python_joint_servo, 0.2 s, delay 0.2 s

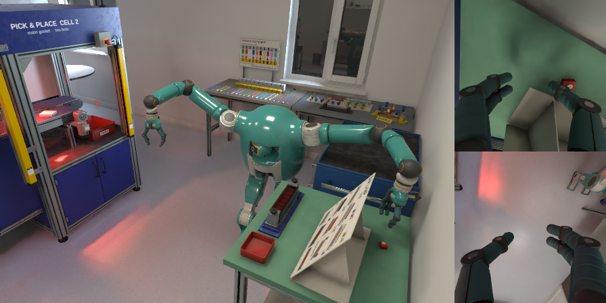R joints 80 130 -59 99 -62 86 69, 351 -566 127, 1 0 -100, -30 95 0, 53, tips 0 -36 146, 12 34 146, -12 34 146. L joints 114 109 -95 73 -67 88 2, 436 613 70, 2 -10 -100, 96 27 -1, 59, tips 0 39 146, 12 -37 147, -12 -37 147. Torso joints 382. Base. Camera 1598 396 874, -82 -35 -46, -40 92 1
right.servo_j([1.388, 2.264, -1.022, 1.729, -1.078, 1.500, 1.199])
right.gripper.move(0.053)
right.move_thumb(0.000, -0.036, 0.146)
right.move_index(0.012, 0.034, 0.146)
right.move_middle(-0.012, 0.034, 0.146)
left.servo_j([1.995, 1.904, -1.653, 1.267, -1.178, 1.536, 0.041])
left.gripper.move(0.059)
left.move_thumb(0.000, 0.039, 0.146)
left.move_index(0.012, -0.037, 0.147)
left.move_middle(-0.012, -0.037, 0.147)
torso.move(0.382)
base.move(0.000, 0.000, 0.000)

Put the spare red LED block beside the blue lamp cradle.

right.servo_j([1.389, 2.266, -1.023, 1.730, -1.077, 1.500, 1.198])
right.move_thumb(0.000, -0.035, 0.145)
right.move_index(0.012, 0.035, 0.146)
right.move_middle(-0.012, 0.035, 0.146)
left.servo_j([1.967, 1.620, -1.658, 0.918, -1.146, 1.534, -0.030])
